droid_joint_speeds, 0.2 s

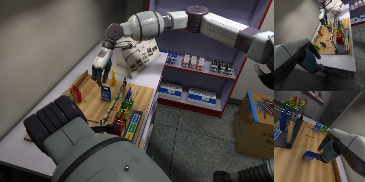R joints 119 44 -99 79 123 -52 -50, 838 -170 124, 1 6 -100, 30 95 6, 3, tips 21 41 154, 24 75 155, 9 54 92. L joints 134 69 -101 103 112 -59 -26, 711 332 253, 0 0 -100, -57 82 0, 11, tips 21 -36 153, 23 -81 155, 9 -54 93. Torso joints 421. Base. Camera 482 660 756, 16 -78 -60, -96 -26 8

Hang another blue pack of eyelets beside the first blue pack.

[-0.08, -0.02, 0.03, -0.02, -0.02, 0.02, -0.06, 1.00, 0.000, 0.017, 0.000, 0.002, -0.016, 0.000, 0.000, 0.000, 0.000, 0.00, 0.00, 0.00, 0.01, 0.00, 0.00, 0.00, 0.90, 0.000, 0.000, 0.000, 0.000, 0.000, 0.000, 0.000, 0.000, 0.000, 0.000, 0.000, 0.000, 0.00]
